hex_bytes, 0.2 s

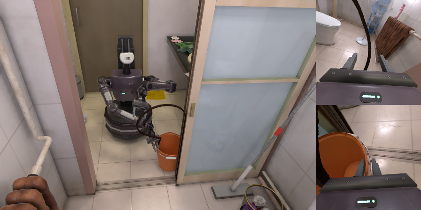R 47 1314 1235, 37 70 -61, -91 14 -40, 20. L -91 851 1103, 0 31 -95, -95 -30 -10, 67. Camera 1556, 2 56 83, 100 -4 0

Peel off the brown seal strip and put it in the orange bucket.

800800800800800800DDE80280891380080080064B
